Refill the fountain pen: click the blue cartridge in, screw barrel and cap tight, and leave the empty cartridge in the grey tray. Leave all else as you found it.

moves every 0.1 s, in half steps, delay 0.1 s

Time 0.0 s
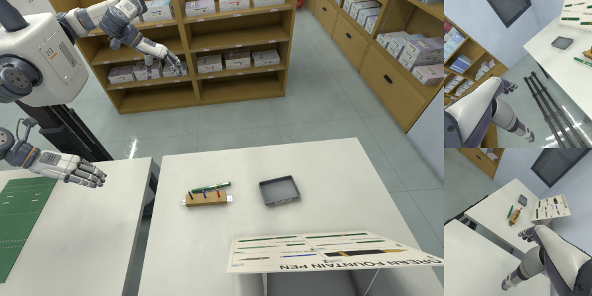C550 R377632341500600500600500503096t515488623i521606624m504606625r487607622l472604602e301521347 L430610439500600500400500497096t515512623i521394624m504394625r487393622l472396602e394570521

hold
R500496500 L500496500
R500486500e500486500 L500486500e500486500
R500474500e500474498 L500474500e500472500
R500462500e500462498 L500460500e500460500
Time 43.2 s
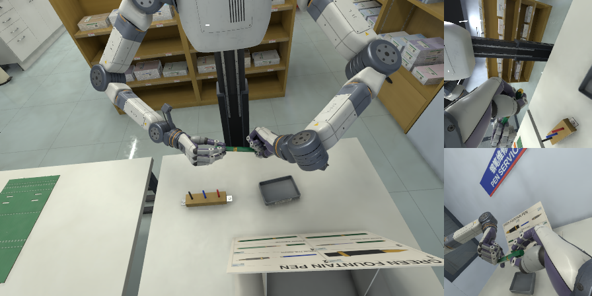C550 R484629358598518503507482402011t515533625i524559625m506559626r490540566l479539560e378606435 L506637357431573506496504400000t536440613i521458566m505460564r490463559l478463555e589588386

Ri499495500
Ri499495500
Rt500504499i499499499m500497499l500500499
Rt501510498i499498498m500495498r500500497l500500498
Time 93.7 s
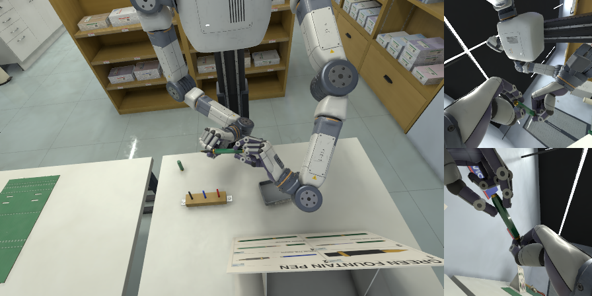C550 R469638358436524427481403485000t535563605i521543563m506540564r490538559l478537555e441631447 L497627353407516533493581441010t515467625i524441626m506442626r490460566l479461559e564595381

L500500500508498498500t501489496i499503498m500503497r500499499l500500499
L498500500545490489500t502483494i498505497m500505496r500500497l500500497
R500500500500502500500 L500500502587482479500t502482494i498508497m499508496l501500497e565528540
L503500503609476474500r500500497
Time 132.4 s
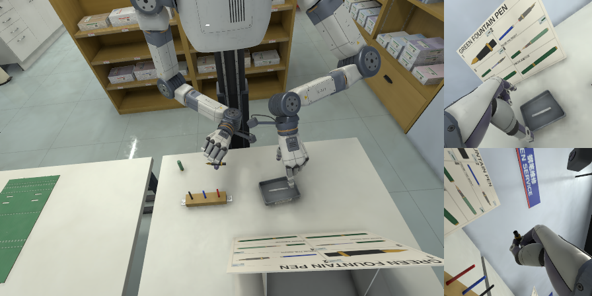C550 R472646353444544430513421440000t534565604i521542563m506540564r490538559l478537555e430630453 L533656351499600500480500598070t515512623i515397625m506457574r490460566l479461560e600608420

R488498501 L494488499500506498500t500486502i500508501
R448494506501500496500 L472454496501522498500t501483499i500512501
R410492512500502492500 L445426495505538497500t500484496i500510500
R392490512500502490500 L416432492507548496500t500488489
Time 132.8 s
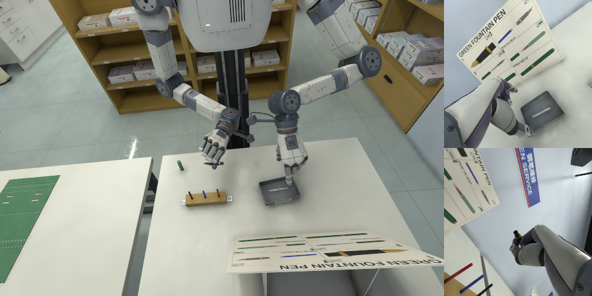C550 R468645353445545430512421440000t535565603i521542563m506540564r490538559l478537555e426630455 L531652351500600501487499599055t515501624i515405627m506457574r490460566l479461560e600607418

R391488510499502488500 L394454489505550497500t501489485i500507489
R394488511501504485500 L386476487503550497500t501489487i500511483e440496432
R396488511501504485500 L386490487504550499500t501487493i501510484
R398488512501504487500 L388502488502546500500i501509491
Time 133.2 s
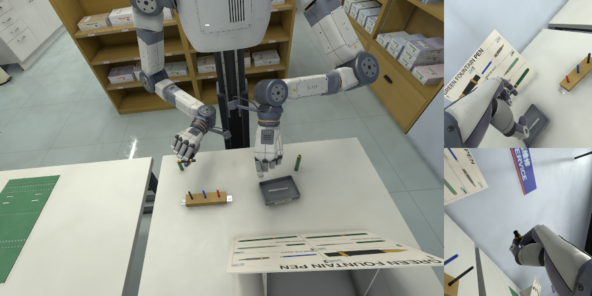C550 R445643356448550431504421439000t535565603i521542563m506540564r490538559l478537555e409625461 L511641349504600504522496597032t516484609i515419616m506457574r490460566l479461560e590605404

R396488513501504485500i499499500 L386510489500544502500t501490499i501510497
R394488513501504485500 L384518489499544504500i501511500
R394488511501504485500e420442517 L388528488498544507500t500503499i500501499
R394488511501504487500i499500500e421436513 L394542489496542507500t499508500i500499500
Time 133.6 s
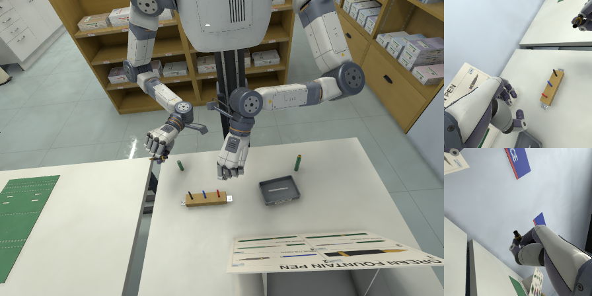C550 R423641358452556432494421439000t535565603i521541564m506540564r490538559l478537555e393615467 L487643346505600503553494585014t517472606i517431608m506457574r490460566l479461560e575605394

R394488511499504488500e425432514 L405556490496538507500t500501500i500503500
R396490511500504490500e431426513 L422576492498528507500
R410490510501502494500e444432507 L447580494497516505500
R448492506 L475552498t500496500i500502500
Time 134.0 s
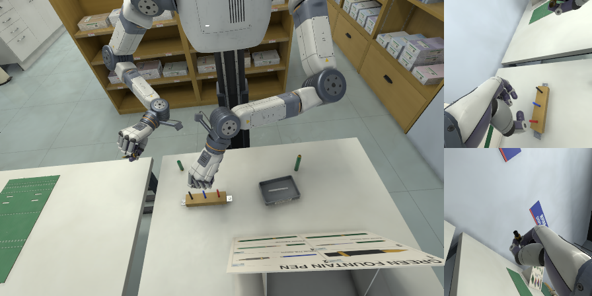C550 R401639361456560433486422439000t535565603i520542564m506540564r490538559l478537555e376601470 L467654344502600501574498567015t517475606i517433608m506457574r490460566l479461560e561606390

L494520499499502502500t500499500i500503499m500500499
R502500501500502500500i499501500 Lt500501500i500501500m500499500
Lt500500499i500502499m500499500
Lt501500500i500499500m500500501
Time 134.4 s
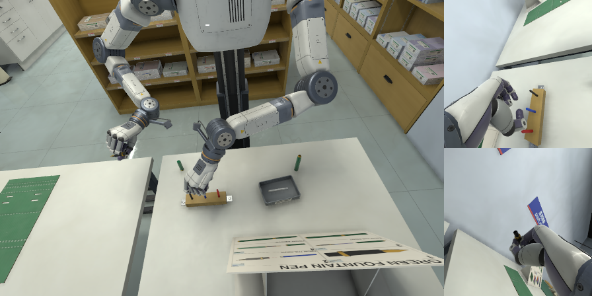C550 R394638362456561434484422439000t535565603i520542564m506540564r490538559l478537555e372595470 L463661344500600500576500565012t517473606i518436608m506457574r490460566l479461560e558608391

Lt500498500i500502500
Li500499501
hold
Li500499500
